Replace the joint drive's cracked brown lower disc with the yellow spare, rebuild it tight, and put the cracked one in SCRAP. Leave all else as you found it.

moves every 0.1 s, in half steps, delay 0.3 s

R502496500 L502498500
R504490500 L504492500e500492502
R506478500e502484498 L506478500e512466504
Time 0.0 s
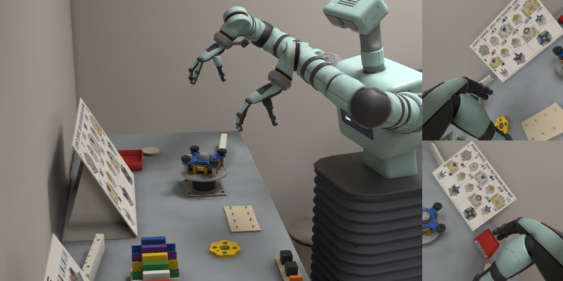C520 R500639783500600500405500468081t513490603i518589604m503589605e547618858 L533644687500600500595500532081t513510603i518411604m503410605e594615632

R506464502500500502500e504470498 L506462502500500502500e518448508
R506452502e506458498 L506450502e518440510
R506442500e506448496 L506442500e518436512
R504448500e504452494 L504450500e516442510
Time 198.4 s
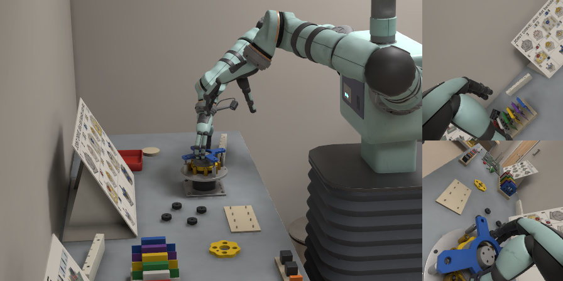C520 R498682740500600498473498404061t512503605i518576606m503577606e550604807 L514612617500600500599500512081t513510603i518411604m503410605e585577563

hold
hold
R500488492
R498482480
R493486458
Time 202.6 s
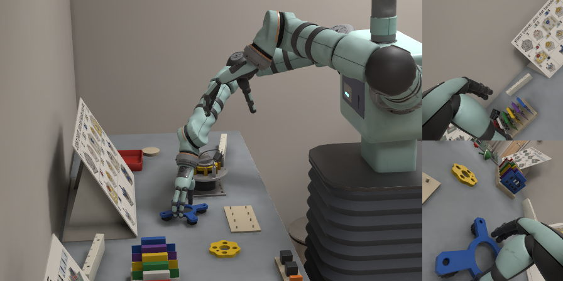C520 R485704692500600499468499405076t512495605i518584605m503584606e525622767 L514612617500600500599500512081t513510603i518411604m503410605e586576563

R502482500
hold
hold
hold
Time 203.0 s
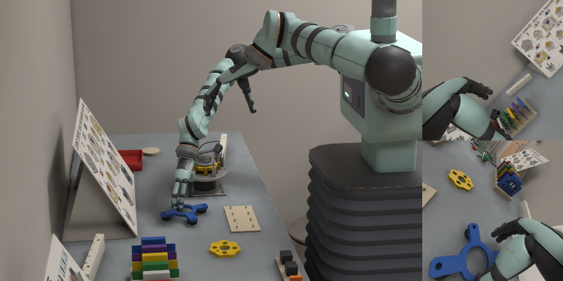C520 R485699692500600500468500405076t512495605i518584605m503584606e525618767 L514612617500600500599500512081t513510603i518411604m503410605e586576563

R506486510t500505500i500495500m501495500
R509474522t500511500i500489500m501490500
R511458536500498500500t500511500i500489500m500489500
R513442548t500510500i500490500m500489500
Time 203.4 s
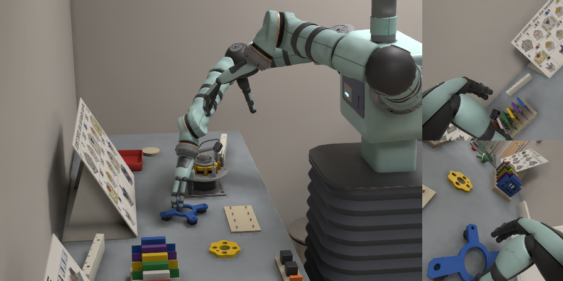C520 R485698692500600500468500405074t513496605i518582606m503583606e525617768 L514612617500600500599500512081t513510603i518411604m503410605e586576563

R517428560t500505500i500496500m500498499e519448560
R522424569500498498500t502525496i499484498m500492498e528446565
R524432579500496498500t500502500i500498500m500497500
R524446587t501514497i500490498m500492499
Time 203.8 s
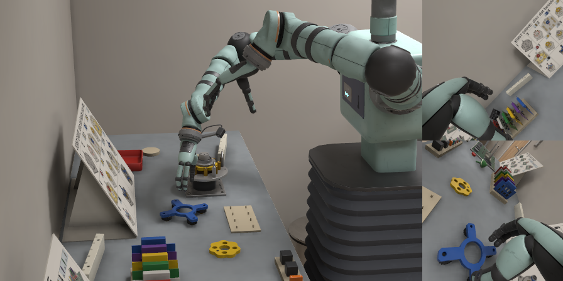C520 R488687702499600500469499405049t513508605i518569606m504570605e528608779 L514612617500600500599500512081t513510603i518411604m503410605e586576563

R526468595502496498500t499491501i500506501m500501501
R526486599
R524496591500496498500
R522498575i500502500
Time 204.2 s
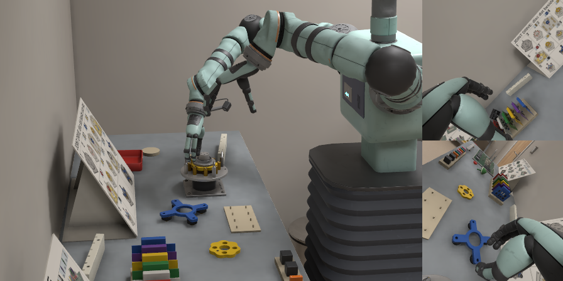C520 R493675721499600500471500404030t513520604i518561605m504565605e538601796 L514612617500600500599500512081t513510603i518411604m503410605e586576563

R515498554
R511498534
R506498516
hold
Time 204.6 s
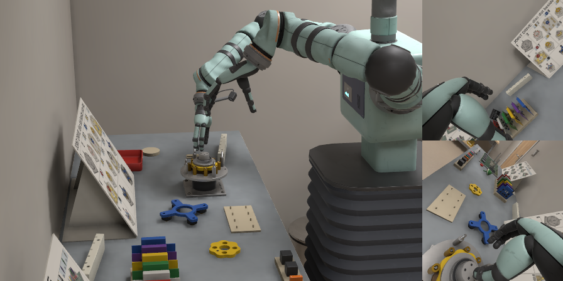C520 R497675737500600500473500404043t512512605i517567606m503568605e549600806 L514612618500600500599500512081t513510603i518411604m503410605e586576563

hold
R502496500
hold
hold
R502510500
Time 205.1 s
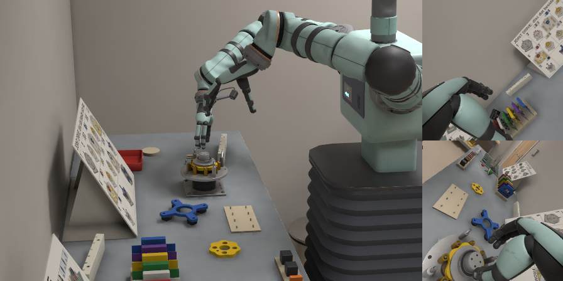C520 R498675739500600500473500404044t512511605i517567606m503568605e550600807 L514612617500600500599500512081t513510603i518411604m503410605e585576563

R502524500
R502530500e492512494
R502530502e490512492
R502526500
R504520500
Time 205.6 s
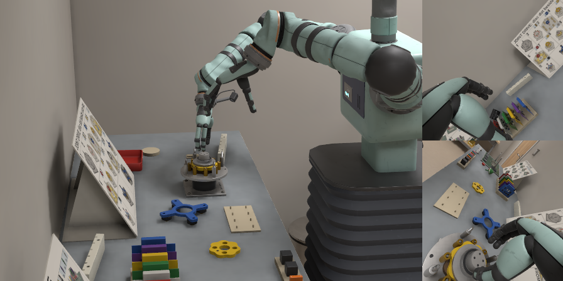C520 R498679739501600500473500404044t512511605i517567606m503568605e549602806 L514612617500600500599500512081t513510603i518411604m503410605e586576563

hold
R502500500
hold
hold
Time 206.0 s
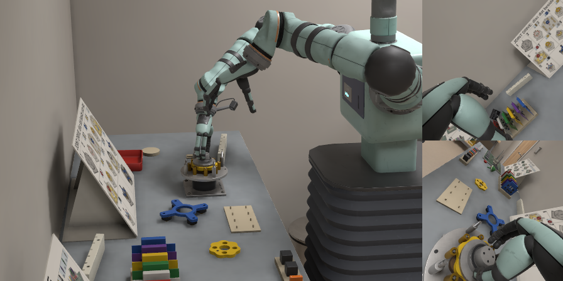C520 R498685740501600500473500404044t512511605i517567606m503568605e548605806 L514612617500600500599500512081t513510603i518411604m503410605e586576563

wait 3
R502496500
hold
hold
Rt500504500i500497500m500497500
Rt500509500i500491500m500491500
Rt500506500i500493500m500493500
Rt501506499i500496499m500498499
Rt500501500i500497500m500498500
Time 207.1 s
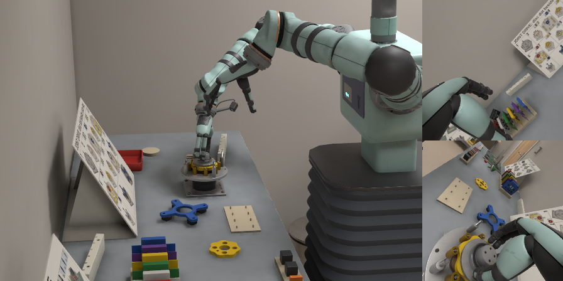C520 R498685740500600500473500404040t512513605i517566606m503566605e548605806 L514612617500600500599500512081t513510603i518411604m503410605e586576563

Rt500504500i500495500m500495500
Rm500495500
Rt500502500i500498500m500500499
Rt501507498i500496498m500500499
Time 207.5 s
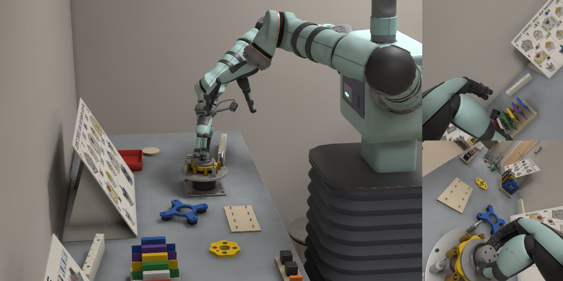C520 R498685740500600500473500404027t513519605i517559606m503559605e548605806 L514612617500600500599500512081t513510603i518411604m503410605e586576563

Rt501512497i500493498m500498499
Rt501514496i500491497m500497499
R502496498i500490498m500496499
R502492498
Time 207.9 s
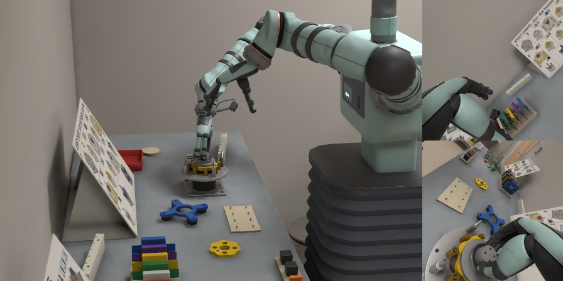C520 R498685740500600500473500404025t513521604i518558605m503558605e548605806 L514612617500600500599500512081t513510603i518411604m503410605e585576563

R502486500t501510498i499491498
R502478500t501508498i499493498m500497499
R502472500
R502468500
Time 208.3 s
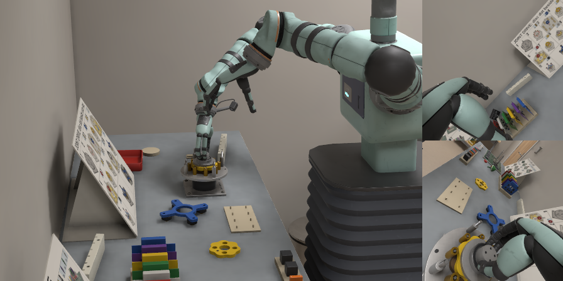C520 R498684739500600500473500404024t513521604i518558606m503558605e548604806 L514612617500600500599500512081t513510603i518411604m503410605e586576563

R502464500t501511497i500492498
R502458500t501512497m500497499
R502454498t501513497i500491498m500496499
R504460498
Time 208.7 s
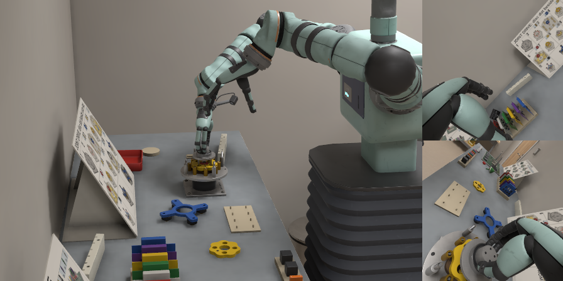C520 R498678740500600500473500404024t513521604i518557605m503558605e550601807 L514612617500600500599500512081t513510603i518411604m503410605e586576563

R502470500
R502482500t502513497
hold
hold
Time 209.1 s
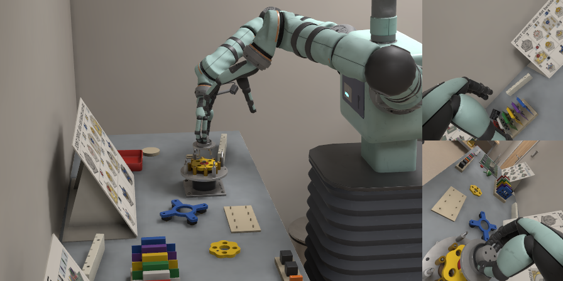C520 R498670739500600500473500404023t513521604i518557605m503558605e551597808 L514612617500600500599500512081t513510603i518411604m503410605e586576563

hold
R494496506500506500500
R482496512500516502500
R468496521500526502500
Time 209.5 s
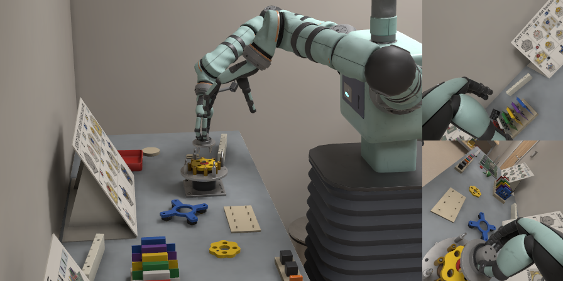C520 R498669739500600500473500404023t513522604i519557605m503558605e551597808 L514612617500600500599500512081t513510603i518411604m503410605e585576563

R455496529500538500500
R441496537500550500500e488486492
R429496544500558500500
R423504546500562502500
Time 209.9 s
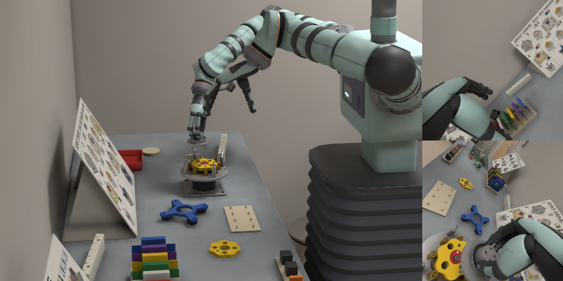C520 R491669744500600500455500411023t513522604i519557605m503558605e551596808 L514612617500600500599500512081t513510603i518411604m503410605e586576563

R425516546502562502500
R437540540502552502500
R449562533500542502500
R459574527500536502500
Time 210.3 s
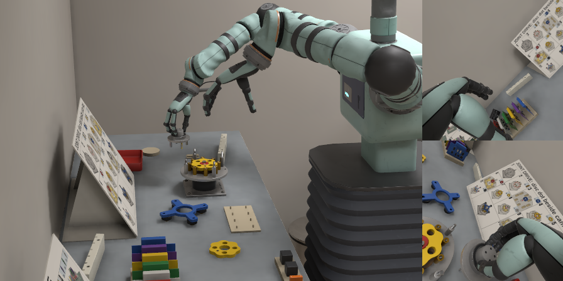C520 R475672754501600500420501440023t513522604i519557605m503558605e547594804 L514612618500600500599500512081t513510603i518411604m503410605e586576563

R465576523502530502500
R474570519502524502500
R482558512502516502500e477542473
R492542506502508502500e483532478
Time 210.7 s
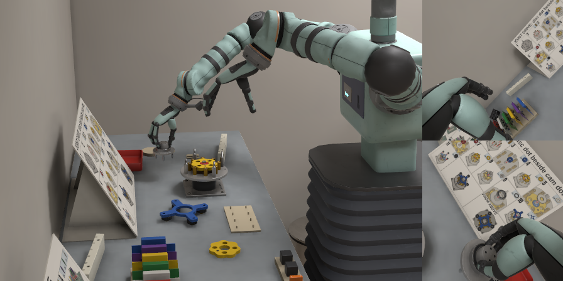C520 R464688760501600499407501464023t513522604i519557605m503558605e540603798 L514612618500600500599500512081t513510603i518411604m503410605e586576563

R498528502e490526486
R502518500500502502500t500512497i498490497m501495498e496516492
R502512500
R502504500
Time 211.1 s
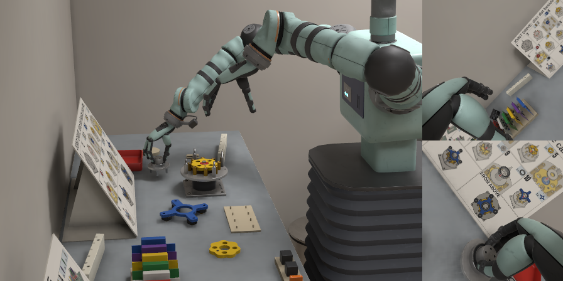C520 R462699762501600500404501471023t513522604i519557605m503558605e537610794 L514612617500600500599500512081t513510603i518411604m503410605e586576563

hold
hold
Rt500510498i500493499m501497500
Rt500503500i500498500m500499500
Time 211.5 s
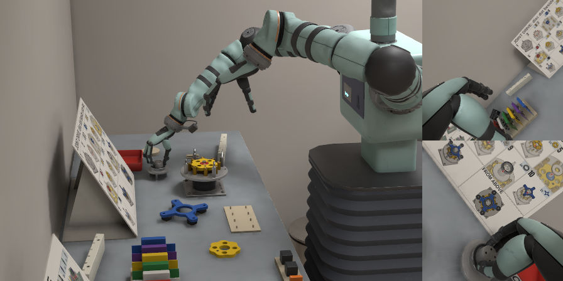C520 R462701762500600500404500472023t513521604i517557605m503557605e536611793 L514612617500600500599500512081t513510603i518411604m503410605e586576563

Rt500499500i500501500m500501500
Rt500499500
Rt500498500i500502500m500502500
Rt500498500i500502500m500502500
Rt500494500i500506500m500506500
Rt500492500i500508500m500507500
Rt500494500m500506500
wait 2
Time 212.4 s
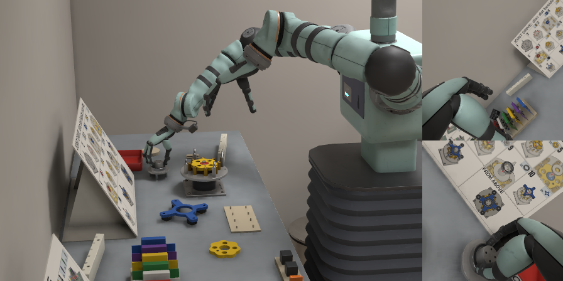C520 R462701762500600500404500472037t512514605i517564606m503564605e536611793 L514612617500600500599500512081t513510603i518411604m503410605e586576563

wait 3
R502496500
R502488500
R504478500
R504466500
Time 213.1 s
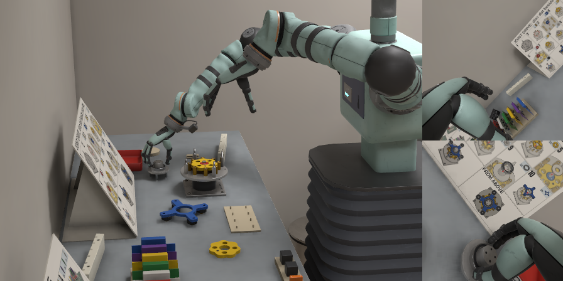C520 R461701762500600500404500472043t512511605i517567606m503567605e536611793 L514612617500600500599500512081t513510603i518411604m503410605e586576563

R504460498
R504466498
R502476498
R502488500
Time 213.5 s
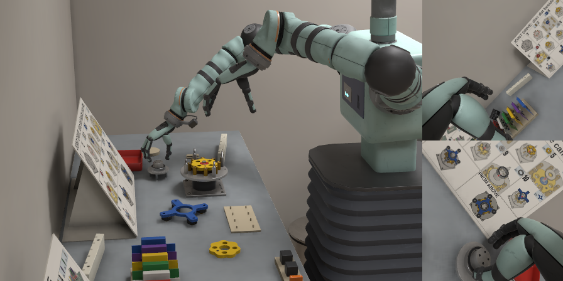C520 R462695762500600500404500472043t512511605i517567606m503567605e537607795 L514612617500600500599500512081t513510603i518411604m503410605e586576563

hold
hold
hold
Rt500497500i500504500m500497499
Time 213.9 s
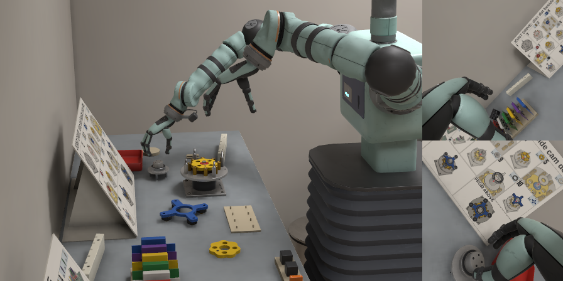C520 R461692762500600500404500472043t512511605i517567606m503567605e538605795 L514612617500600500599500512081t513510603i518411604m503410605e586576563

Rt500491501i498511501m500485491
Rt500484500i496517500m501474476
Rt500482498i496517498m502475465
Rm501487471
Rm501495482
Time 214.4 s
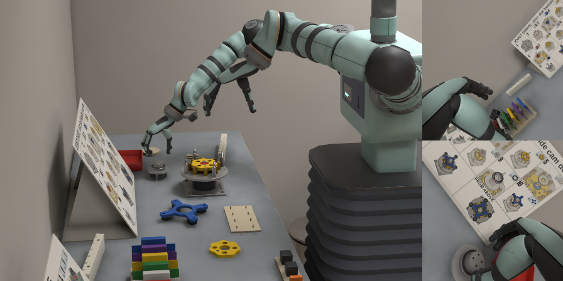C520 R462692762500600500404500472050t512502606i516579607m504551594e538605795 L514612617500600500599500512081t513510603i518411604m503410605e586576563

Rm500499493
Rm500499496
hold
Rm500500499
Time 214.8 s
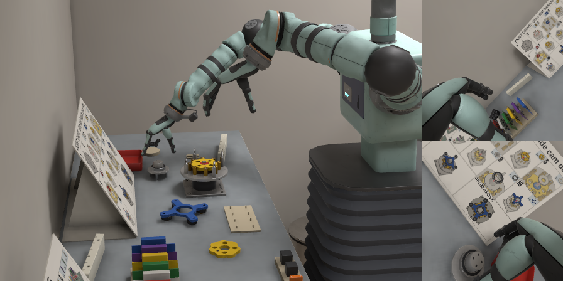C520 R462692762500600500404500472060t512490603i513588604m505537564e538605795 L514612617500600500599500512081t513510603i518411604m503410605e586576563

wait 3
R512490494500494500500t501501500i500499500
R520484488500486500500
R532478481500478500500
R543470473500470500500
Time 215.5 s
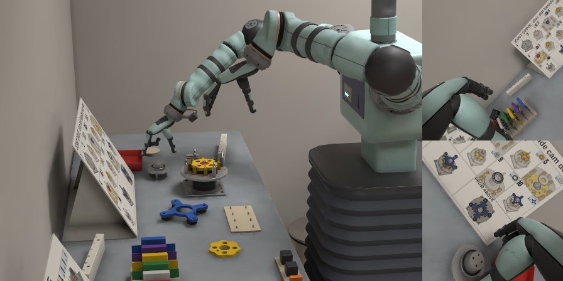C520 R462691762500600500405500470059t512490603i513588604m505537562e538605796 L514612617500600500599500512081t513510603i518411604m503410605e586576563

R555462467500460500500
R565458460500452500500
R573458454500448500500
R577464450500444498500
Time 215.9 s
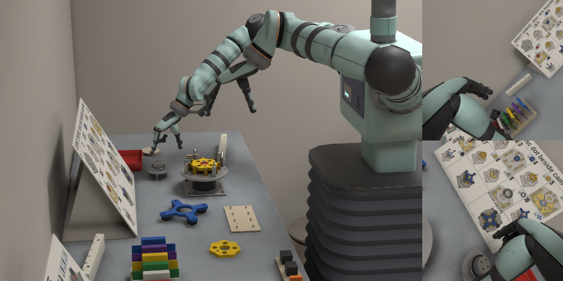C520 R472684755499600501416500445057t513491603i513584606m505537562e542600800 L514612617500600500599500512081t513510603i518411604m503410605e586576563

R577476450498444498500
R573486454498446498500
R563492460498452498500
R551496467500462498500
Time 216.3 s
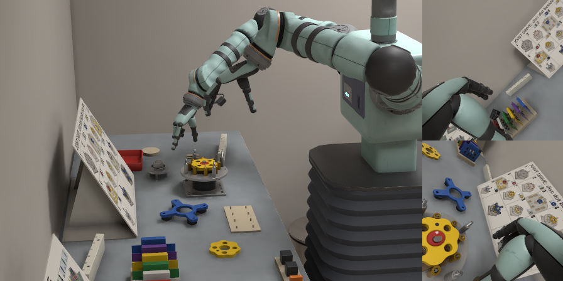C520 R486679746499600501441500419057t513491603i513584606m505537562e548598805 L514612617500600500599500512081t513510603i518411604m503410605e586576563

R534504479500476498500
R518510490498488498500
R510506496
R504500498500498500500
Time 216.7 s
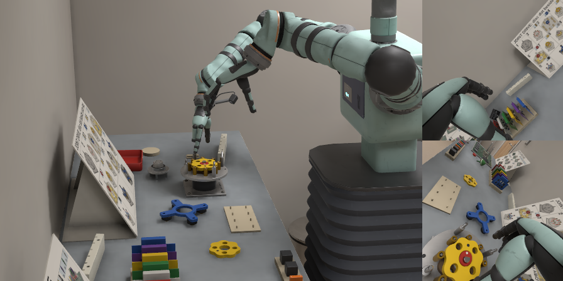C520 R497678739500600500466500406057t513491603i513584606m505537562e549600806 L514612617500600500599500512081t513510603i518411604m503410605e585576563

hold
hold
hold
hold
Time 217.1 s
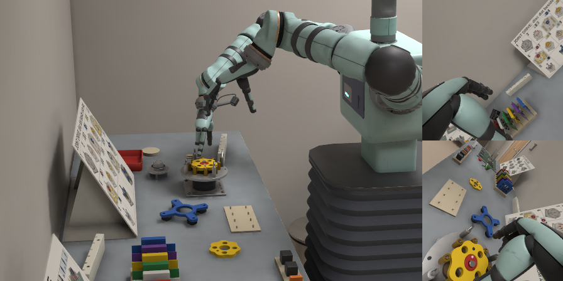C520 R498680738500600500468500405057t513491603i513585605m505537562e549601806 L514612617500600500599500512081t513510603i518411604m503410605e585576563

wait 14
R502506500
R502518498
R502528498e490514492
R502534500e488516490
R502530500
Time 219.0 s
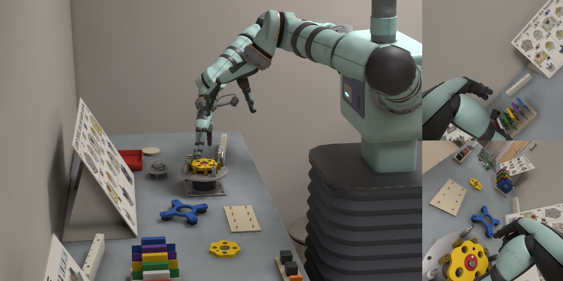C520 R498681738500600500468500405057t513491603i513585605m505537562e548603806 L514612617500600500599500512081t513510603i518411604m503410605e586576563

R502522500
R504518502
R504514500
R502506500
